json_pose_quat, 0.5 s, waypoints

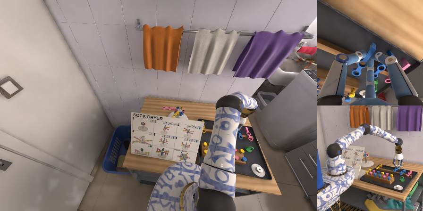R 563 -293 52, 1 0 -100, -3 -100 0, 6, tips 0 -18 146, 5 4 145, -6 4 145. Base. Camera 18 164 797, 66 11 -74, 17 -99 0
{"arm": {"position": [0.563, -0.293, 0.052], "rotation": [0.002, -1.000, 0.016, -0.005], "gripper": 0.006, "thumb": [0.000, -0.018, 0.146], "index": [0.005, 0.004, 0.145], "middle": [-0.006, 0.004, 0.145]}, "base": [0.000, 0.000, 0.000]}

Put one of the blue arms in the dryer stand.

{"arm": {"position": [0.562, -0.293, 0.106], "rotation": [0.002, -1.000, 0.016, -0.004], "gripper": 0.001, "thumb": [0.000, -0.003, 0.139], "index": [-0.011, -0.007, 0.134], "middle": [0.009, -0.005, 0.134]}}
